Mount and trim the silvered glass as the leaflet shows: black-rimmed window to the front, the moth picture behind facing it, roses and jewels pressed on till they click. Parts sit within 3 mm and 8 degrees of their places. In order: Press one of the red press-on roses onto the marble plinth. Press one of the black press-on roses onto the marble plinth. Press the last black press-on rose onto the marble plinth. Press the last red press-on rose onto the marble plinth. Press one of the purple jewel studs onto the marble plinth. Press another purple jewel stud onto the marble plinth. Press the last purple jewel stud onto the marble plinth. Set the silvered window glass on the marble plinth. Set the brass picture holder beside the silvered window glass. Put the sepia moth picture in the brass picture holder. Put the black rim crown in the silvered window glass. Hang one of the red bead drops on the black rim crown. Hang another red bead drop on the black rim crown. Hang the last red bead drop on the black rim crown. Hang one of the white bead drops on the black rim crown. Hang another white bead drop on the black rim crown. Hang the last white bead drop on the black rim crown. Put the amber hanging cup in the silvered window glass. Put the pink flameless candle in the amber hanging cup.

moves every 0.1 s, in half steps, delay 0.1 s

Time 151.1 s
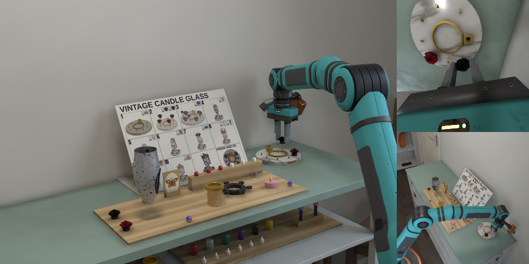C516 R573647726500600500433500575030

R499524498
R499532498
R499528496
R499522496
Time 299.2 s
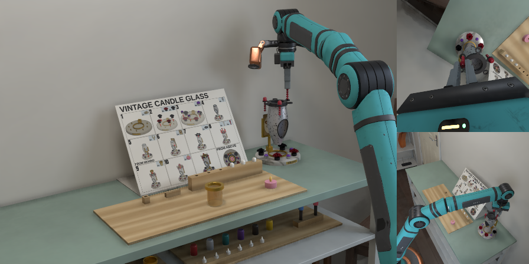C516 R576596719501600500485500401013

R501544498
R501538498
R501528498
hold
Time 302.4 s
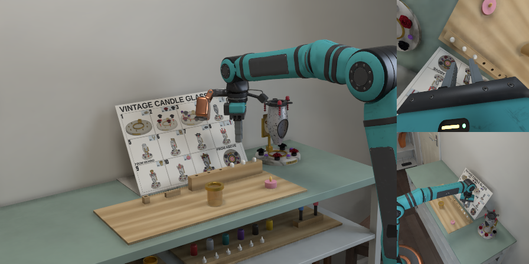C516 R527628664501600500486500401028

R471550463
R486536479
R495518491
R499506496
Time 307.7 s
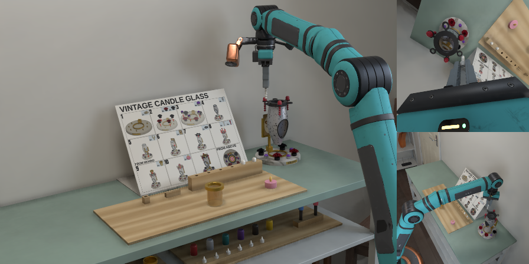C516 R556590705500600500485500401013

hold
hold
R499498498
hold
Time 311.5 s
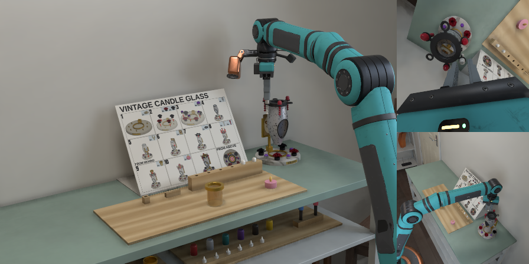C516 R556600706499600501485501401022

R459510406500506500500
R447550394
R441580394500502500503
R439602403498500501500
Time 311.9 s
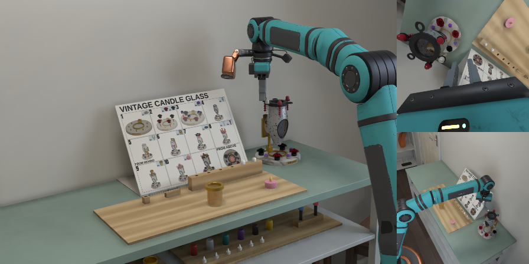C516 R550600691500600501482501402022

R441610409498498501500
R443610414498496501500
R444606420500496500500
R454592432500496500500
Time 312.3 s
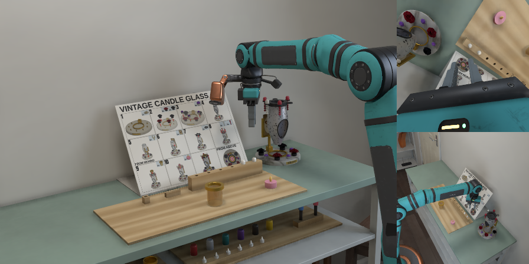C516 R539620675500600500483500401025

R464578446500496500503
R478558465
R488540480
R495520491
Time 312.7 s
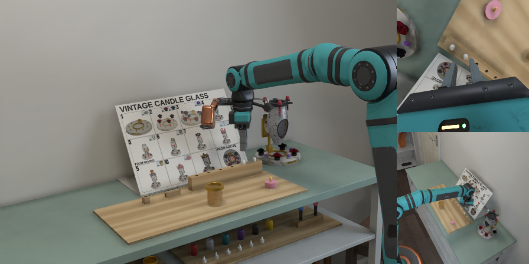C516 R532635665501600500485500401028

hold
hold
hold
hold
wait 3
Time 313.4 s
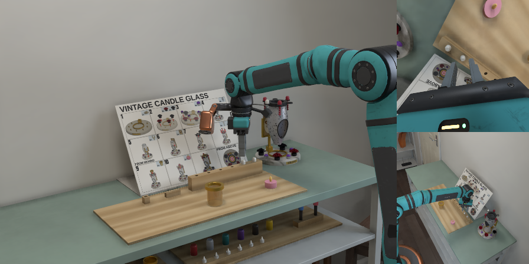C516 R531638664500600500486500401028

R504498499
R504498501
hold
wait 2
R501514498
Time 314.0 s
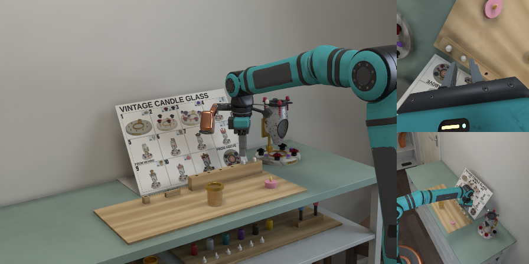C516 R531638664500600500485500401028

R501532498
R501540498
R501534498
R501520498
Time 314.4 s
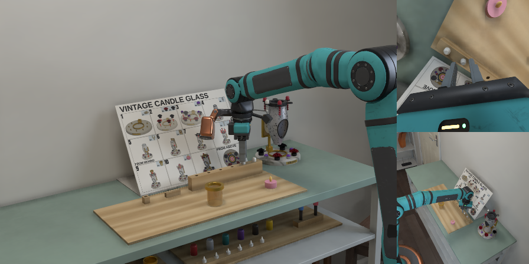C516 R531643664500600500485500401028

hold
hold
R502498499500500500472
hold
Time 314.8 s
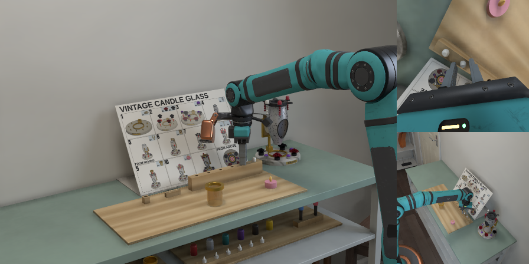C516 R531645664500600500485500401028

hold
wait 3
R499480498
R499460498
R501438498
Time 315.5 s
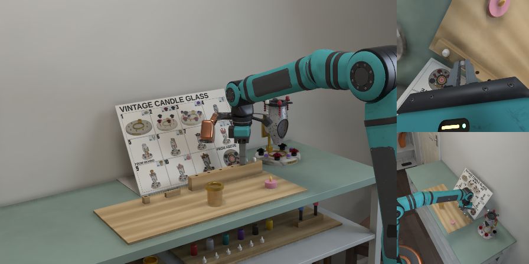C516 R531645664501600500485500401013

R504426501
R515420508
R532418516
R559418531
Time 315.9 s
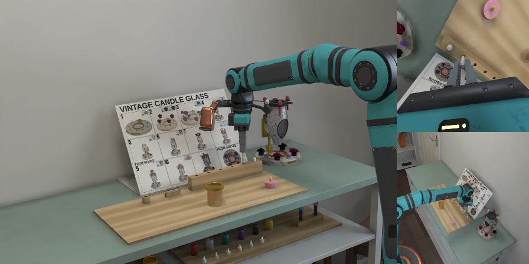C516 R532633665500600500486500401013

R584418547
R603418556
R610416560
R611414562
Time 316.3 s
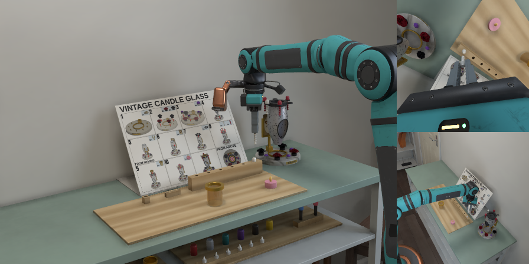C516 R544619672500600500486500401013

R610414565
R607416570
R600416576
R584422584
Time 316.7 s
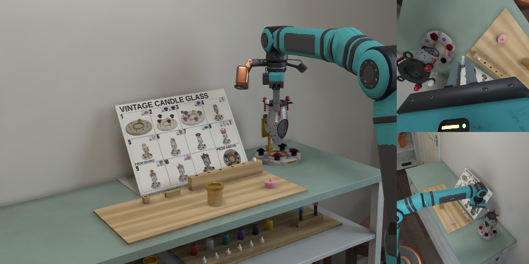C516 R564604683500600500486500401013

R563430592
R539450589
R522468579
R509490556
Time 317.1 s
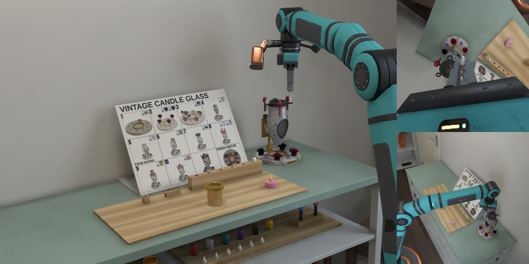C516 R576592699500600500486500401013

R501504533
R498508515
hold
hold
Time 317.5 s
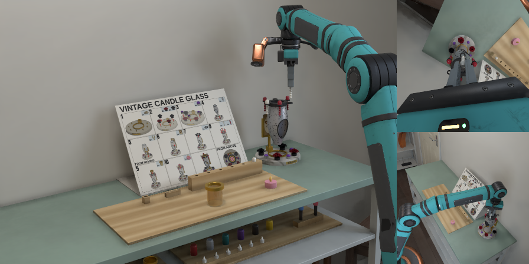C516 R577591707500600500485500401013

R499498498
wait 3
R499498496
R497498497
hold
hold
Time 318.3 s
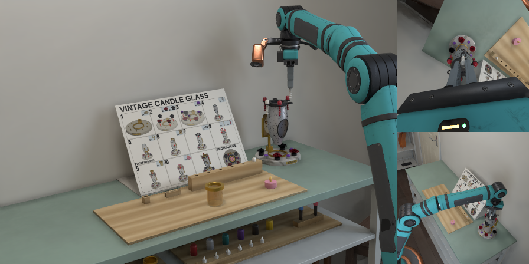C516 R577592707500600500485500401013

hold
R499508496
R499518496
R499528496
R501532498
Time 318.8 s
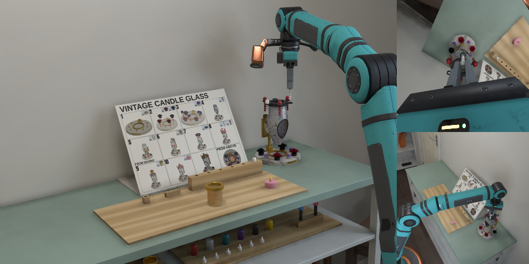C516 R577593707500600500485500401013

R501540498
R501544498
R501540496
R499528496
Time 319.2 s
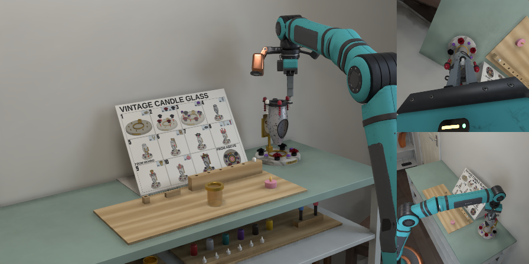C516 R577600707500600500485500401013

R499514496
hold
hold
hold
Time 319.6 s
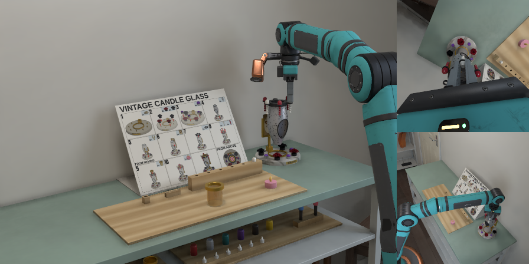C516 R577605707500600500485500401013

R501498498501500502510
hold
hold
hold
hold
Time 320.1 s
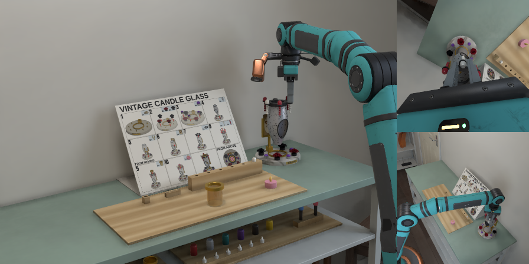C516 R577605707499600500486500401023

hold
R499482498
R499466496
R500454484502502499500
R499456467
R498472434500506500500
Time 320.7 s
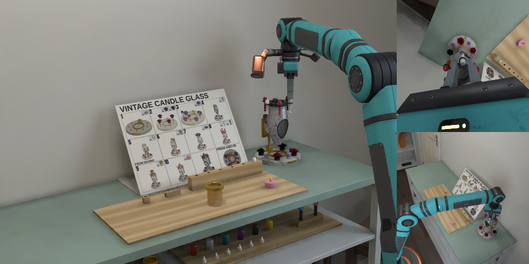C516 R577600706500600500485500401023

R491498409500508500500
R475530397500508500500
R455558398500506500500
R432582415
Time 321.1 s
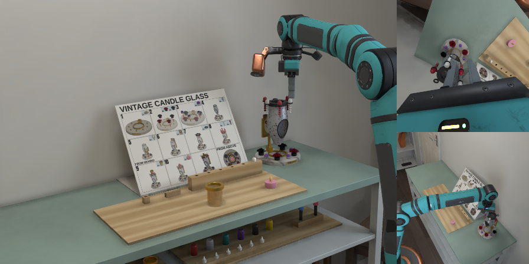C516 R575599693500600501481501402023

R418592432498500501504
R407596443498496501500
R404594448498494501500
R403588450500494500500
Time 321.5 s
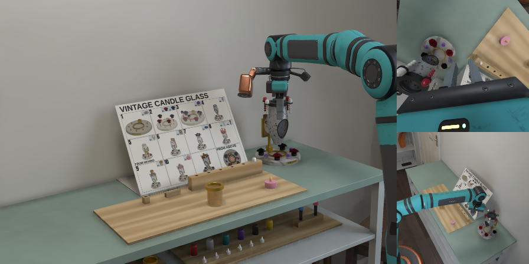C516 R562615680500600500481500402027

R408582455500494500500
R423570463
R440560471501496502500
R464546481
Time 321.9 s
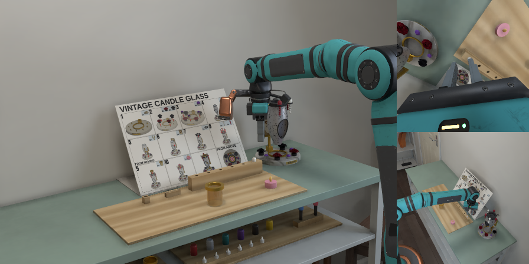C516 R546630672501600500484500401027

R480532489
R493516496
hold
R501500498
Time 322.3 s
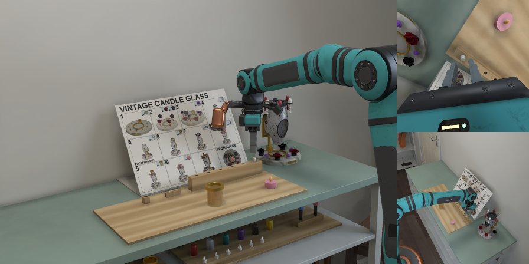C516 R541638670500600500485500401027

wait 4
R502498499
hold
R502496501
R502496499
hold
hold
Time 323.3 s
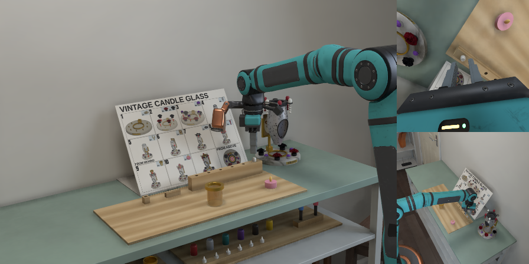C516 R541638670500600500485500401027

R501516498
R502532499
R502542499
R502534499
R501520498
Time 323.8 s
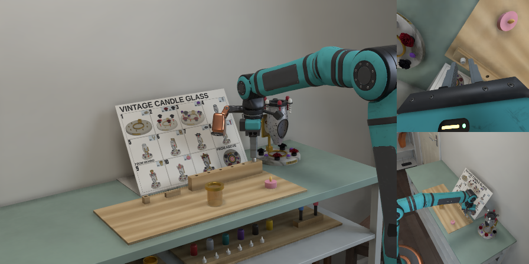C516 R541642670500600500485500401027

hold
hold
R501498498500500500474
hold
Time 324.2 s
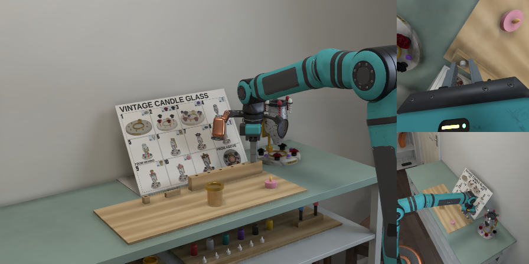C516 R541645670500600500485500401027

hold
hold
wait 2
R500480500
R500460500
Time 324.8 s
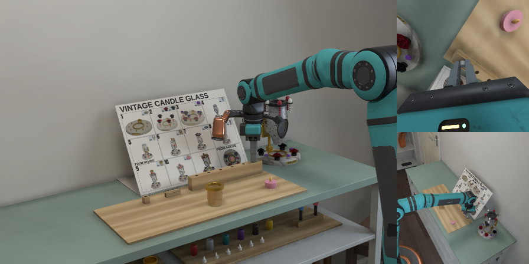C516 R541645670500600500485500401013

R502436499
R502422501
R510406512
R516396527
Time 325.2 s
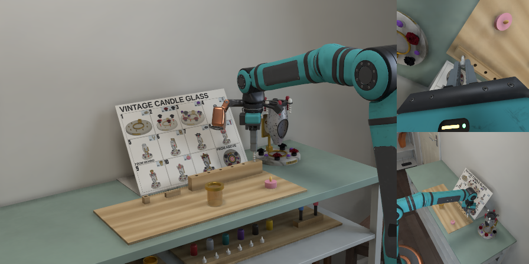C516 R541634670500600500485500401013

R528384546
R538378562
R547374572
R552374575
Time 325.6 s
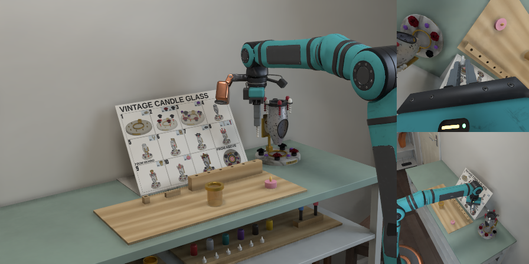C516 R546614679500600500485500401013

R557376577
R560382581
R560398593
R559420606
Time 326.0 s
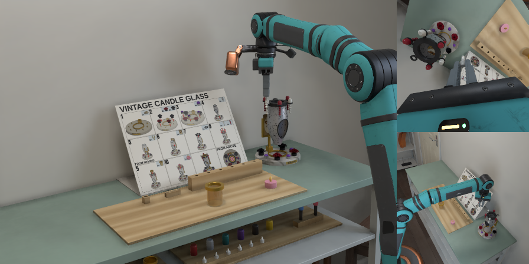C516 R555593693500600500485500401013

R552456618
R543488623
R531516612
R522530592
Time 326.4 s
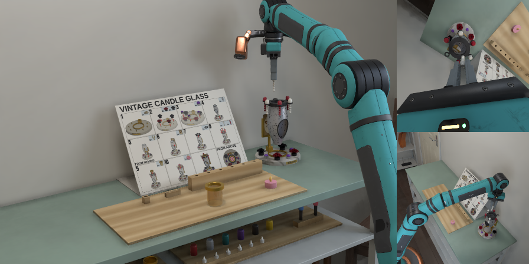C516 R564585713500600500485500401013

R513532561
R507526531
R503514512
hold
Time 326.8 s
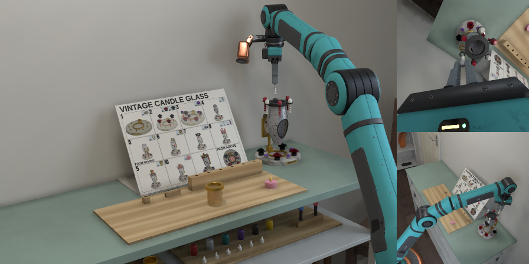C516 R566591724500600500485500401013

R500500500
hold
hold
hold
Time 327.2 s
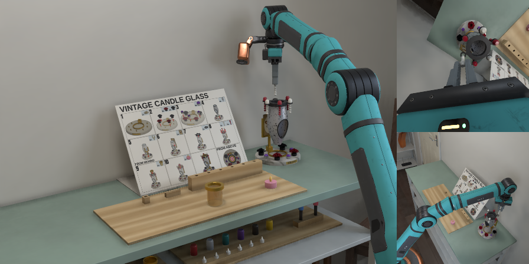C516 R566591724500600500485500401013

hold
R499496496
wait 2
R499508496
R499520496
R499528496
R499532498
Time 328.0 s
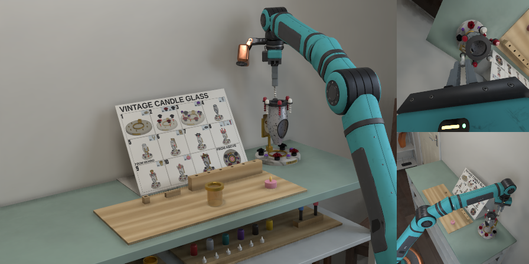C516 R566594724500600500485500401013

R499540498
R501546498
R501540498
R501528498
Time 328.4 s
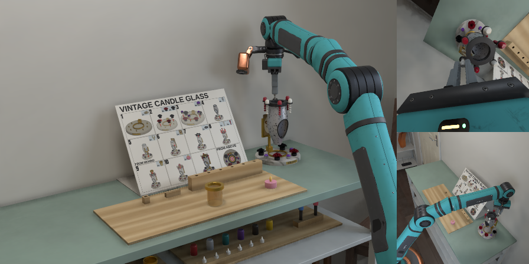C516 R566601724500600500485500401013

R501514498
hold
hold
hold
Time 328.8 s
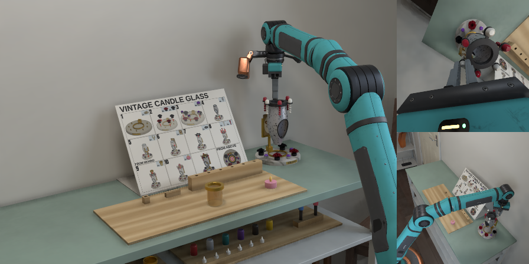C516 R566604724500600500485500401013

R499496498502498499510
hold
hold
R499498498
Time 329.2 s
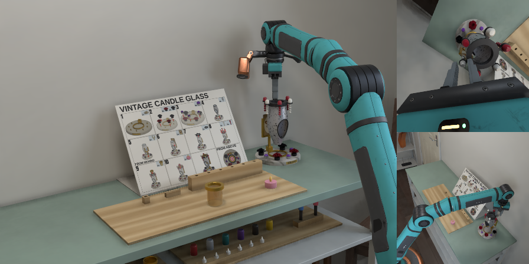C516 R566604724500600501486501401023

hold
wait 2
R499480496
R498464492500502500500
R489450476
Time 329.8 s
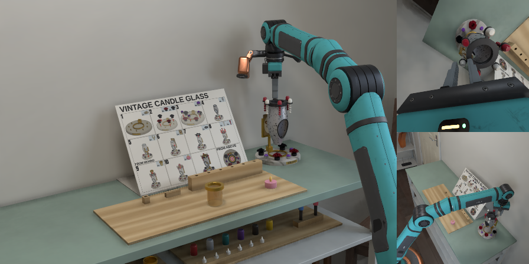C516 R566603724500600501486501401023

R476448453500504500500
R458456418500506500500
R444470389500508500500
R434488369500510500500
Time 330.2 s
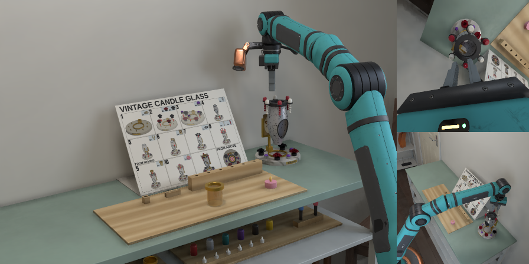C516 R561595715500600501483501401023

R430500362501512502512
R430514362499512502500
R430522364499512502519
R430532364498512501500
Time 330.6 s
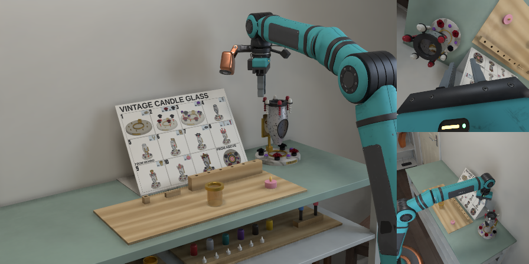C516 R549596691500600501476501403044

R430540364498512501513
R433546367500512500500
R434552369501512502510
R435556371499512502500
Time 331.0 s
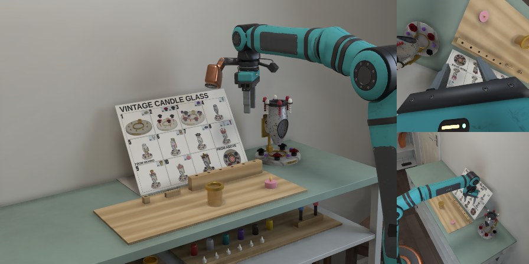C516 R537604668501600501469501405071

R435558371499510502500
R435560373498510501500
R435560373498510501500
R435562373498512501500
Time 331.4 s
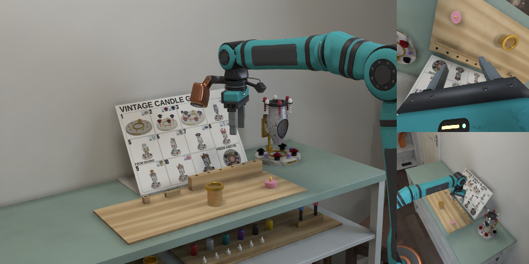C516 R525615645501600500463501407072

R436562375499512502500
R439562378501510502500
R442560383499510502500
R451556401499508502500
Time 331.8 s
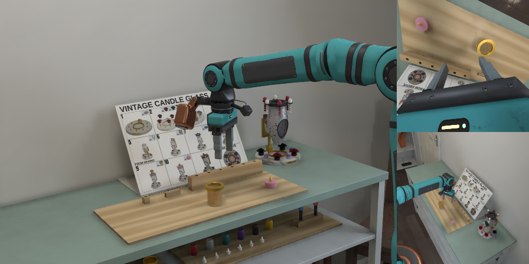C516 R513626623501600501456501410072

R461550422499506502500
R475540449
R486528471498502501500
R494516487
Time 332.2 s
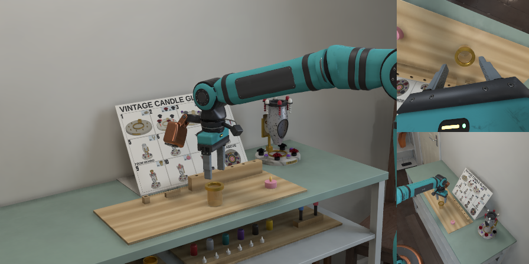C516 R507635610500600500453500412072

hold
hold
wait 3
R504498501
hold
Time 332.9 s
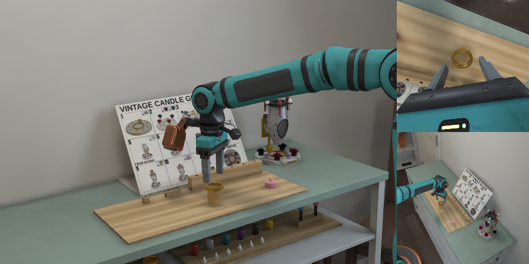C516 R506637609500600499453500412072

hold
hold
R502514499
R502530499
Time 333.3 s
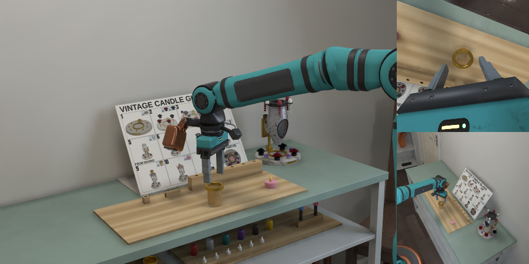C516 R506637609500600499453500412072

R502538499
R504532499
R504518499
hold
